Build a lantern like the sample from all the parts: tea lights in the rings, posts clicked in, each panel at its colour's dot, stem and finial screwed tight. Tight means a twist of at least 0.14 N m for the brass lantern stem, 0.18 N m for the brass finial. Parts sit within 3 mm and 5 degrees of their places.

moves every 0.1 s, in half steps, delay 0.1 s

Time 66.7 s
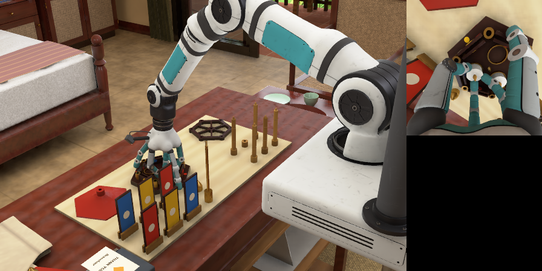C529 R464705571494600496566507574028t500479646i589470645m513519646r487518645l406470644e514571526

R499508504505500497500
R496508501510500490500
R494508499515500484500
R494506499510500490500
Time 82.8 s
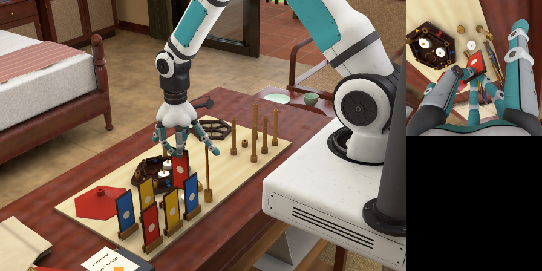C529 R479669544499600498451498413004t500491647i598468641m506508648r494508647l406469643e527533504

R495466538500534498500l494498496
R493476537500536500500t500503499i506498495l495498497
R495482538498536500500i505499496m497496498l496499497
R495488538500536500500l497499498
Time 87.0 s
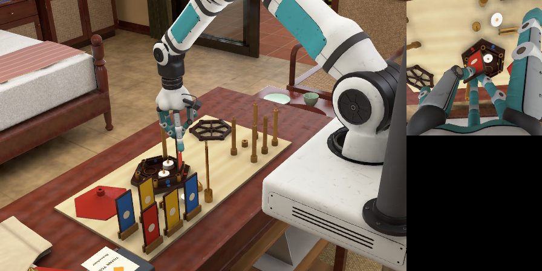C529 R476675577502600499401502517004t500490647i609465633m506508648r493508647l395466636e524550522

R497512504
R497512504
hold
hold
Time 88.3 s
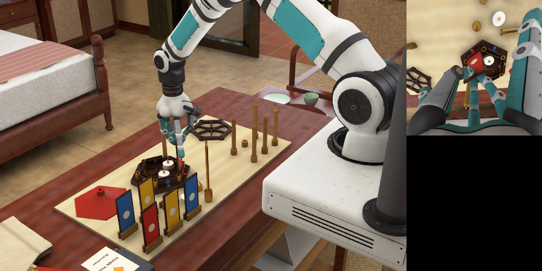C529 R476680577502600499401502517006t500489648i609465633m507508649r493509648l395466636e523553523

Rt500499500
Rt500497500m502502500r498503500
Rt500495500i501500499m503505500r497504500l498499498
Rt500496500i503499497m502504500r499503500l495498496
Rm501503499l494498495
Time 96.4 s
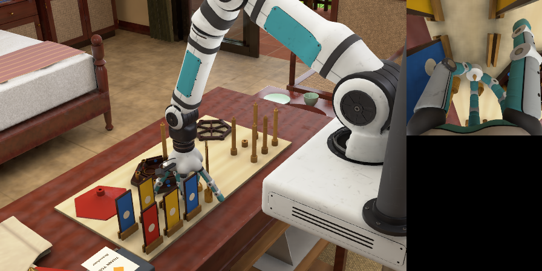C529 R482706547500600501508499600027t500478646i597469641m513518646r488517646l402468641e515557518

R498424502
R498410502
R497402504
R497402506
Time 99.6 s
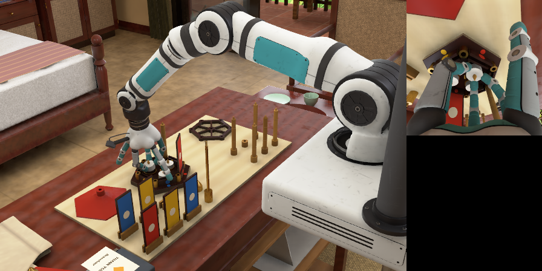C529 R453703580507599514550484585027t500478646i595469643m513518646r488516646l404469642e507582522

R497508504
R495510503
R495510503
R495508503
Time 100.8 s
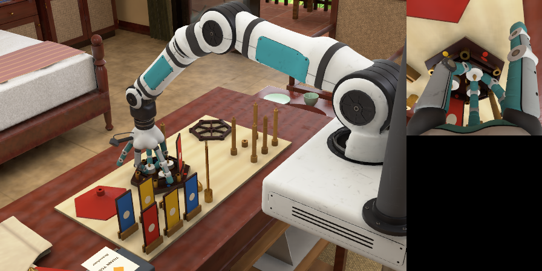C529 R453706580500600504551496586027t500478646i595469643m513518646r488516646l403468642e509583525

hold
Rt500512494m493490494r506491495
Rt500499500m500499500r500499500
Rm500501500r500501500
Rm500501500r500501500
Rt500500499m500501499r500501499
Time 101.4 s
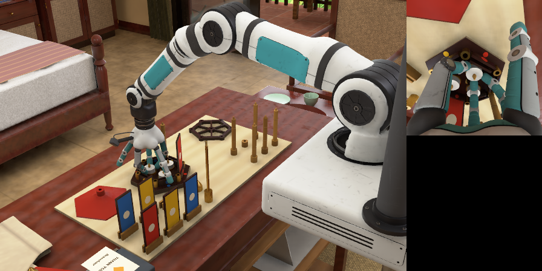C529 R453706580500600504551496586031t500476646i595469643m514519647r487518647l403468642e509583525

Rm501500499r499501499
Rt500498499m502502499r498502499
Rt500498500m502502500
Rr499501500
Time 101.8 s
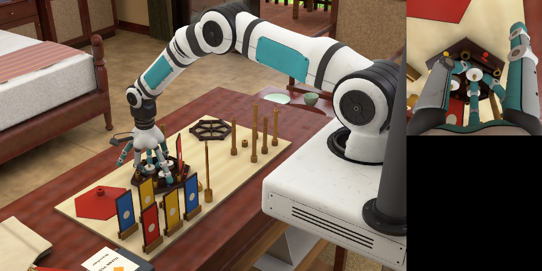C529 R453706580500600504551496586034t500474645i595469643m515521646r485520646l403468642e509583525

hold
R497498504
R497486504
R497466504500498500500i505498497r499501500l495499497
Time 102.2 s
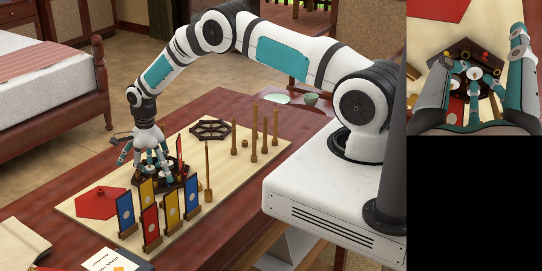C529 R453704580500600504551496586036t500474646i595469643m516521646r485520646l404468642e509582525

R497444504500496500500i510497493r499502501l491497494
R500422500500490500500t500502501i517494487m498498501r501499501l484495487
R507408495498482498500t500505501m498497501r502498501
R511408494498472498500t500504500m497496500r503496500
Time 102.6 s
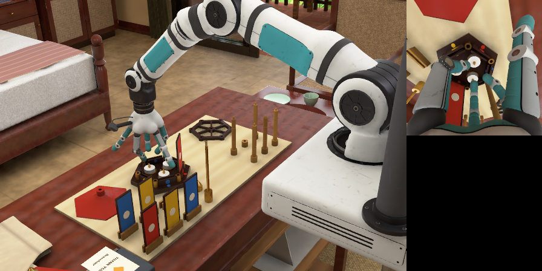C529 R453690579499600505546496589036t500474646i605466636m515521647r485521647l393465635e511572524

R514422492498466498500t500505500m496495500r503496500
R514440490498464498500t500505500m497495500r503496500
R514452490498462498500t500503499m498497499r502498499l498499498
R514462490498462498500t500509496i499500500m495493496r506493496l501500501
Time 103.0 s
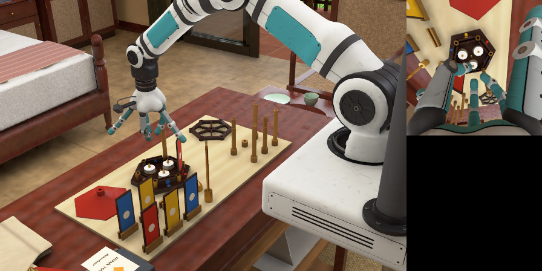C529 R457673577499600504522496598023t500481647i611464631m512516647r488516647l389464631e516557520

R514468490498462498500t500501499i502500498m499499499r501499499l498500498
R514474490498464498500t500504498i501500499m497496498r503496498l500501500
R514476490498464498500t500506497i499500500m496494497r504495497l503501503
R516480491498462498500t500508496i496501503m495494496l506502505
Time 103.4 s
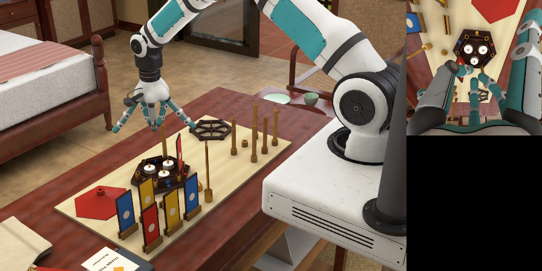C529 R461665573499600503489497599011t500487643i608465634m508511644r492512644l391465633e520548516

R516484491500462498500t500504498i495502504m497496498r502497498l506502505
R514486490500464498500t500492505i509497492m504506504r496505504l495498495
R514486490498464498500m504507504l494498494
R514490490498462498500
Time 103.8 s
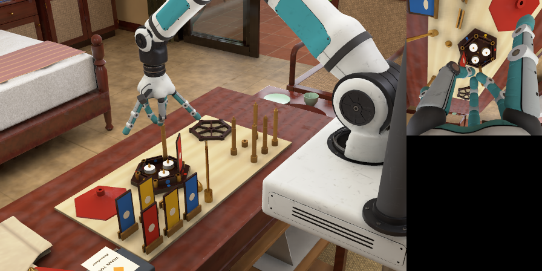C529 R465661571499600503465497593011t500487644i606466635m508510645r491511644l393465634e523544514

R514490490498462498500i504499496r499502501l496499496
R516492491498462498500
R516494491500462500500
R514496490500464500500
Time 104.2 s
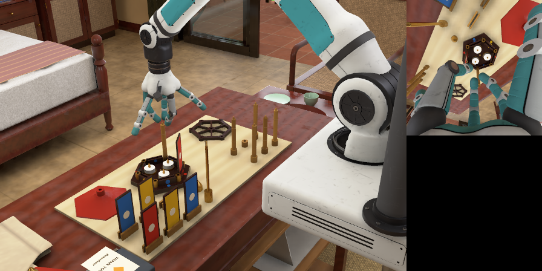C529 R469658568499600503439498579019t500482647i612463629m510514646r489514647l388464629e525540512

R514494490498464498500
R514496490498464498500
R516498489500462498500
R516500489500462498500
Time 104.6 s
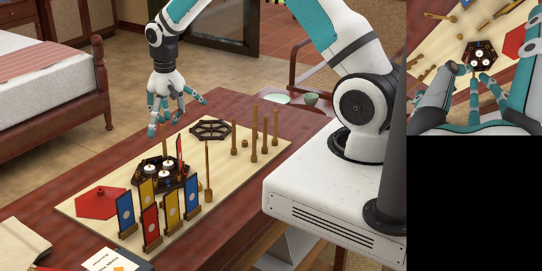C529 R472657565499600502419498559019t500482647i613463629m510514646r489514647l387464629e528537510

R514500490498462500500
R514500490498464500500
R516500491498464498500
R514500488500462498500
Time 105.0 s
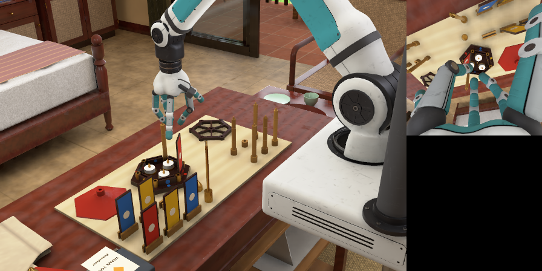C529 R476656562499600502406499533019t500482647i613463629m510514646r489514647l387464629e530534508

R514502490500462500500
R516504489498462500500
R516502491498464498500
R514504490500464498500
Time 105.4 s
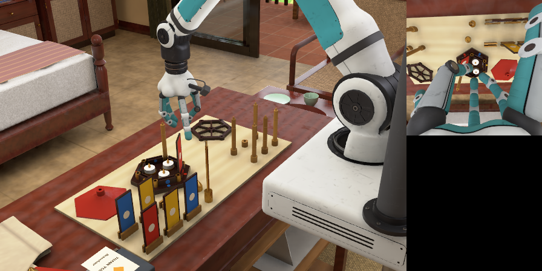C529 R480656559499600501400499505019t500482647i613463629m510514646r489514647l387464629e533531506

R514504490500462500500
R516504489498462500500
R516504491498464500500
R514506490500464498500
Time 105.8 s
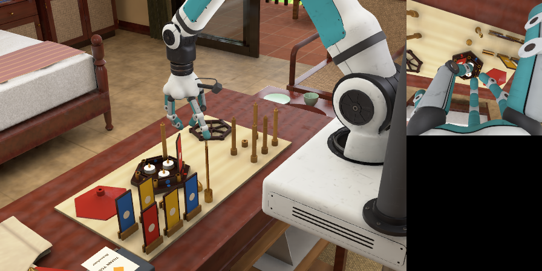C529 R485656556499600501404500473019t500482647i613463629m510514646r489514647l387464629e535529504

R514506488500462498500
R516506489498462500500
R516506491498464500500
R516506491500464500500
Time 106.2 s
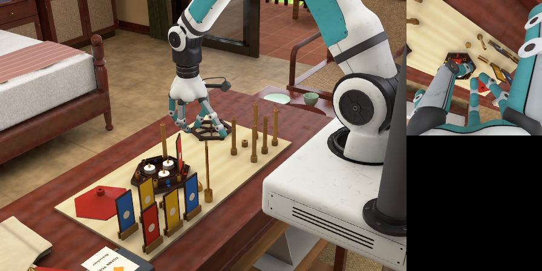C529 R488657553500600500414500449019t500482647i613463629m510514646r489514647l387464629e537527503

R514506488500462500500
R512506492500472500500
R504506499500488498500
hold
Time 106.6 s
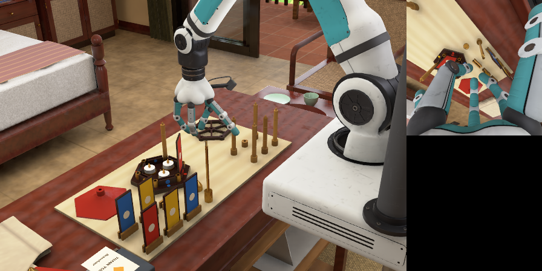C529 R491658551500600501428500431019t500482647i613463629m510514646r489514647l387464629e538526502

R497502504498500500500
hold
R498502502500500500500
R500504498500492500500
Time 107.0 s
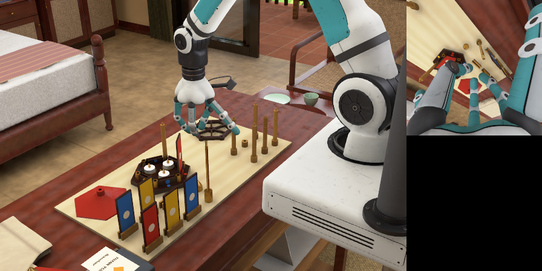C529 R491657551500600500428500431019t500482647i613463629m510514646r489514647l387464629e538526502

R509506496500476500500
R514508492500466500500
R516508489498462500500
R514506490498464500500
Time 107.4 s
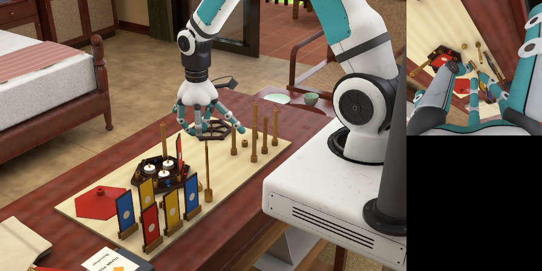C529 R494658549500600500443500418019t500482647i613463629m510514646r489514647l387464629e539525501

R512506492500468500500
R509506494500474500500
R507506495500482500500
R504506499500490500500
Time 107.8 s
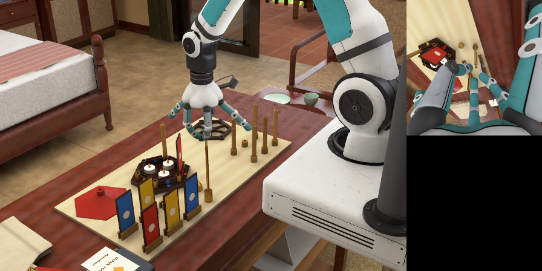C529 R497659547500600500462500407019t500482647i613463629m510514646r489514647l387464629e541524500

hold
R497502504
hold
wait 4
R498514502
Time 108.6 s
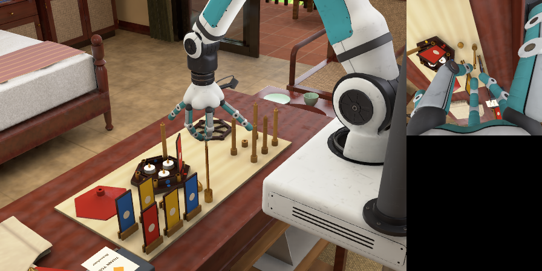C529 R497659547500600500465500406019t500482647i613463629m510514646r489514647l387464629e541524500

R498526502
R499540504
R499550504
R500554502
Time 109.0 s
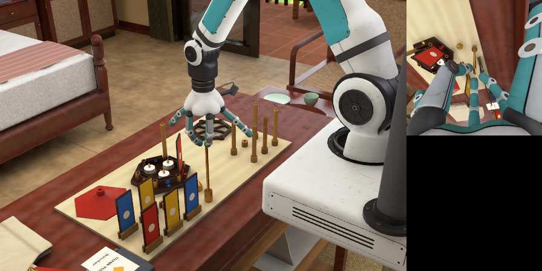C529 R497665547500600500465500406019t500482647i613463629m510514646r489514647l387464629e539526502

R500554502
R500554502
R499550504
R500540502
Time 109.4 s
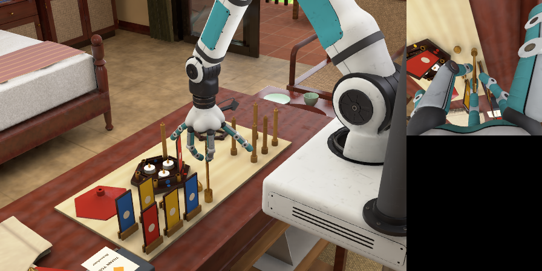C529 R497677546500600500465500406020t500482647i613463629m510514646r489514647l387464629e534531508

R500528502
R498516502
hold
hold
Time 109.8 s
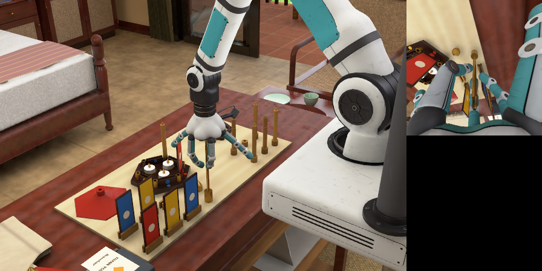C529 R497681547500600500465500406020t500482647i613463629m510514646r489514647l387464629e531534510

Rt500502500m499499500r501499500
Rt500505500m497496500r503496500
Rt500505500
Rt500506500m497496500r503496500
Rt500505500m497496500r503496500
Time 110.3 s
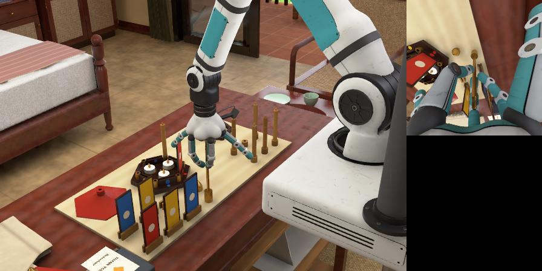C529 R498681546500600500465500406011t500487647i613463629m508511647r492511647l387464629e531534510

Rt500506500m497496500r503496500
Rt500506500m497495500r504495500
Rt500502499m499498499r502498499
Rt500511493i497501502m494492494r506492494l501500502
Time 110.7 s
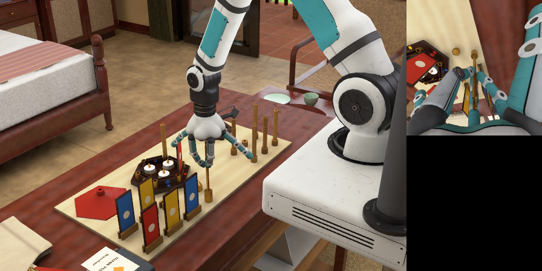C529 R497681547500600500465500406005t500491649i613463629m507509648r493509648l387464629e531534510

Rt500520485i495502505m489485487r511485487l503501503
Rt500526480i494502505m486481483r514481483l506502505
Rt500524481i494502505l506502505
Ri494502505l506502505
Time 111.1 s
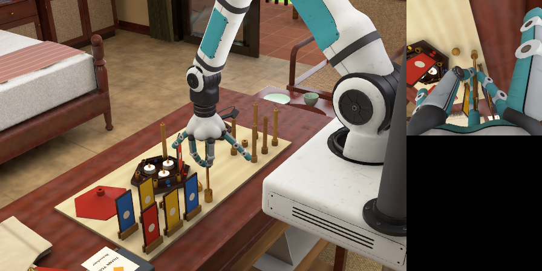C529 R498682546500600500465500406002t500493646i608465634m506508647r494507646l391465633e531535510

Ri494502505r513483485l506502505
Rt500523483i494502504l506502504
Ri494502504l506502504
Ri493502504l507502504
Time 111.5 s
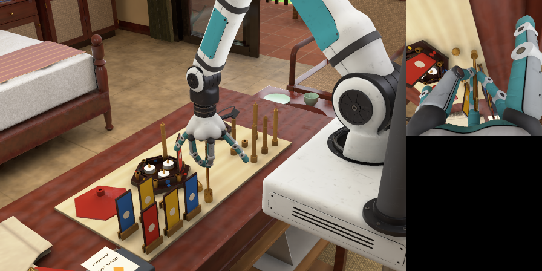C529 R498682546500600500465500406002t500492646i600468639m506508647r494507646l398467638e531535510

Ri493502504l507502504
R498500502i493502504r514483485l507502504
Ri494502503m486482484l506502503
Rl505502503
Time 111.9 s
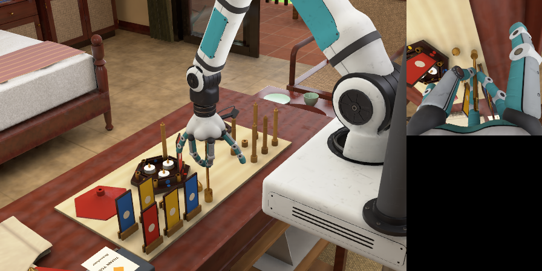C529 R497681546500600500465500406002t500492646i593470643m506508647r494507646l406470642e531534510

R499502504
hold
R498496502
R498484502
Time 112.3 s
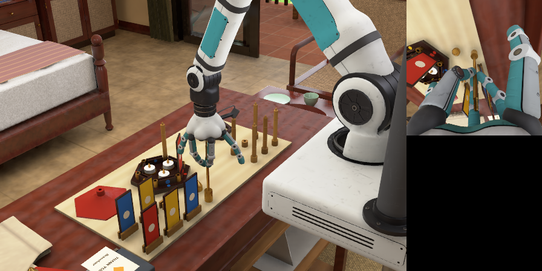C529 R498681546500600500465500406002t500492646i590471645m506508647r494507646l410471645e532534510

R497470504
R495456505500498500500
R490442510498494498500
R480426519498486498500
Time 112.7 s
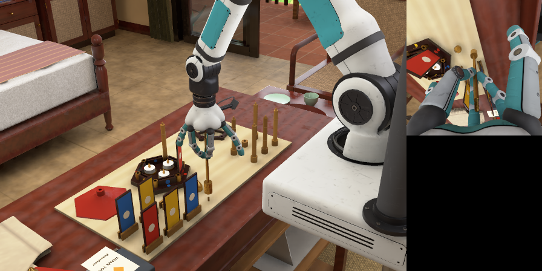C529 R497673547500600500466500406002t500492646i590471645m506508647r494507646l410471645e534531507

R468418529500478500500
R459416537500472500500
R454424542500468500500
R451434546498466500500i499500500m485481483r514484485l501500500
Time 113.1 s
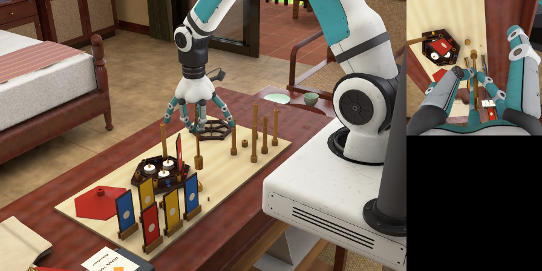C529 R490655553500600500483500401002t500492646i590471645m506508647r494507646l410471645e539526502

R451444546498466500500
R451454546500466500500
R451466546500464500500
R451478546500464500500
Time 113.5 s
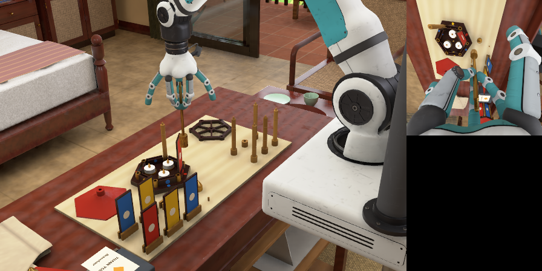C529 R479642563500600500513499401002t500492646i589471645m506508647r495507646l411471645e536529505

R449492545500466500500
R451504546500466502500
R451526544500466502500
R453552544500468500500
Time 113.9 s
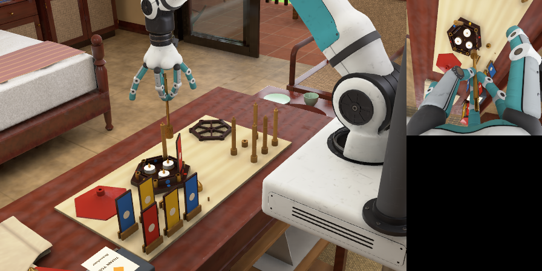C529 R470641572500600499536499407002t500492646i589471645m506508647r495507646l411471645e531534510

R459576537500472500500
R470592529502480502500
R480594519502488502500
R490586512502494500500
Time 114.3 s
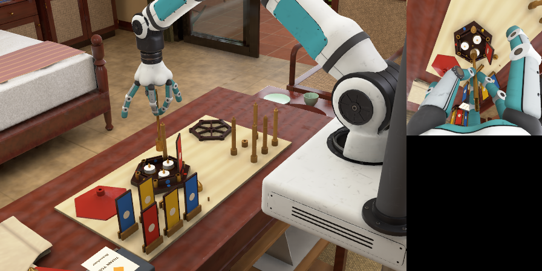C529 R462661579500600499554499416002t500492646i589471645m506508647r495507646l411471645e521551519

R493568507
R495548503
R497528504500500502500t501522484m484481483
hold
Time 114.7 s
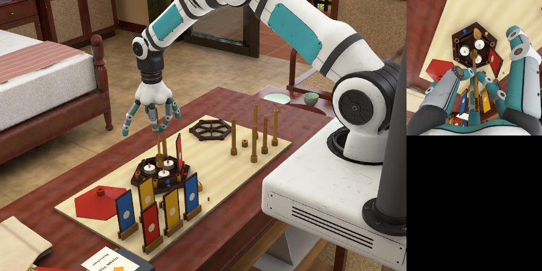C529 R461672579500600500555500416002t500492646i589471645m506508647r495507646l411471645e518556521

R497504504500500500500
hold
hold
hold
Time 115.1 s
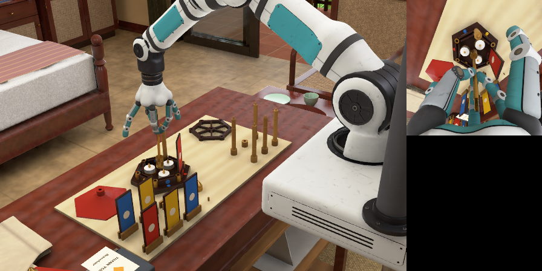C529 R461672579500600500555500416002t500492646i589471645m506508647r495507646l411471645e518556521

hold
hold
hold
hold
hold
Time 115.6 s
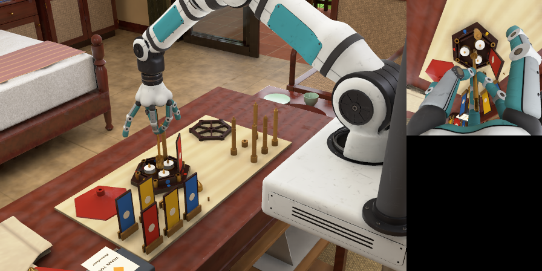C529 R461672579500600500555500416002t500492646i589471645m506508647r495507646l411471645e518556521

hold
R497504504
R495506503498500498500
R495506503
R495506505498500498500
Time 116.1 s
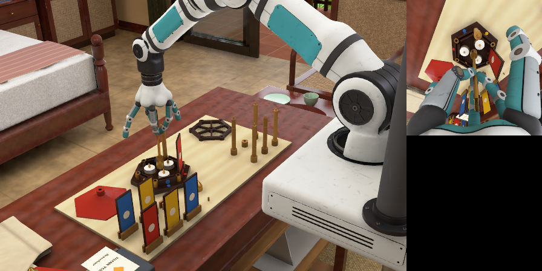C529 R461673579501600499555499416002t500492646i589471645m506508647r495507646l411471645e518557522

R495506505498498498500
R495508503498498498500
R495510503t501522484m484481482r515484484
R495510503t501522484
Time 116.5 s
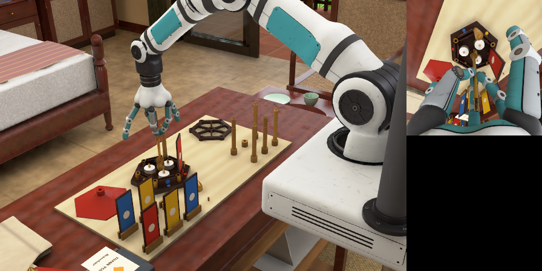C529 R461673579502600498555497417002t500492646i589471645m506508647r495507646l411471645e517559522

R495512503t501522484r515484485
R497512504t501522484
Rt501522484
Rt501522484
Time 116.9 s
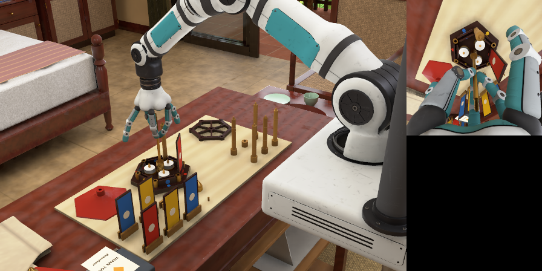C529 R461676579502600498555497417002t500492646i589471645m506508646r495507646l411471645e517560523

Rt501522484
Rt501522484
R495504503t501522484
R495508503t501522484
R497510504t502522484
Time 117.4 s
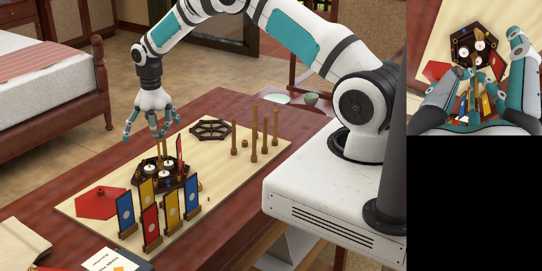C529 R461676579502600498555497417002t500492646i589471645m506508646r495507646l411471645e517560523

Rt502522484
R499506504502500502500t502522484
Rt502522484
R500506502502500502500t502522484
